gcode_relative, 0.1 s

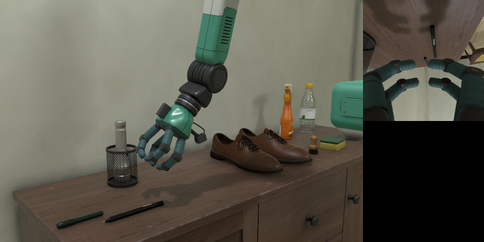R 496 330 93, 10 62 -77, -98 19 2, 20, tips 18 -20 130, 18 16 130, -18 16 129, -18 -16 130. Camera -152 763 329, 76 -62 -17, -64 -77 -1

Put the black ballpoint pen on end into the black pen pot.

G91 G1 X-6.2 Y3.1 Z-14.9 A-2.1 B0.2 C2.3 S19.2
M100 (thumb) 0.0 0.3 1.3
M100 (index) 0.0 2.8 1.2
M100 (middle) 0.0 3.0 1.1
M100 (ring) 0.0 -3.0 1.1
